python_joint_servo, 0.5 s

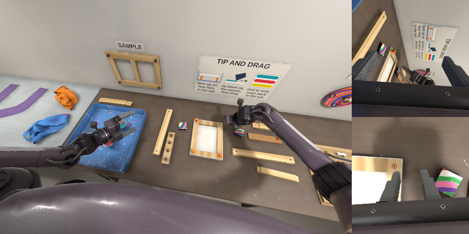R joints 44 34 -58 69 -49 -35 -95, 614 -207 74, 38 7 -92, 16 -99 -1, 34. L joints 52 85 -117 109 41 15 154, 444 288 203, 79 -55 -26, 21 -15 97, 110. Torso joints 906. Base. Camera 126 15 766, 56 11 -82, 19 -98 0
right.servo_j([0.769, 0.601, -1.013, 1.201, -0.853, -0.606, -1.665])
right.gripper.move(0.034)
left.servo_j([0.900, 1.477, -2.038, 1.899, 0.715, 0.257, 2.684])
left.gripper.move(0.110)
torso.move(0.906)
base.move(0.000, 0.000, 0.000)

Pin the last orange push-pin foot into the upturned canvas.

right.servo_j([0.734, 0.824, -0.968, 1.157, -0.847, -0.413, -1.735])
left.servo_j([0.900, 1.476, -2.038, 1.898, 0.715, 0.257, 2.684])
